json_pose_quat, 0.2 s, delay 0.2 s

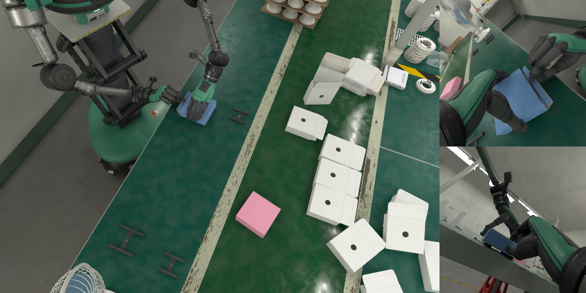R 461 44 35, 90 34 -28, 26 9 96, 2, tips 15 33 125, 16 56 125, 7 43 75, -10 40 66, -21 39 60. L 522 69 31, -5 -7 -100, -24 97 -5, 96, tips 13 17 120, 21 -113 121, 4 -109 123, -13 -107 121, -28 -107 100. Base. Camera 1069 -484 1039, -30 41 -86, 74 67 6
{"right": {"position": [0.461, 0.044, 0.035], "rotation": [0.343, 0.457, 0.655, 0.495], "gripper": 0.002, "thumb": [0.015, 0.033, 0.125], "index": [0.016, 0.056, 0.125], "middle": [0.007, 0.043, 0.075], "ring": [-0.010, 0.040, 0.066], "little": [-0.021, 0.039, 0.060]}, "left": {"position": [0.522, 0.069, 0.031], "rotation": [0.029, 0.122, -0.992, 0.031], "gripper": 0.096, "thumb": [0.013, 0.017, 0.120], "index": [0.021, -0.113, 0.121], "middle": [0.004, -0.109, 0.123], "ring": [-0.013, -0.107, 0.121], "little": [-0.028, -0.107, 0.100]}, "base": [0.000, 0.000, 0.000]}

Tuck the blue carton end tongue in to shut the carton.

{"right": {"position": [0.468, 0.047, 0.048], "rotation": [0.343, 0.457, 0.655, 0.494], "gripper": 0.000, "thumb": [0.015, 0.040, 0.123], "index": [0.017, 0.054, 0.124], "ring": [-0.010, 0.040, 0.067]}, "left": {"position": [0.520, 0.070, 0.028], "rotation": [0.032, 0.121, -0.992, 0.027], "thumb": [0.015, 0.012, 0.121], "index": [0.021, -0.105, 0.124], "middle": [0.004, -0.107, 0.124], "ring": [-0.013, -0.101, 0.123]}}
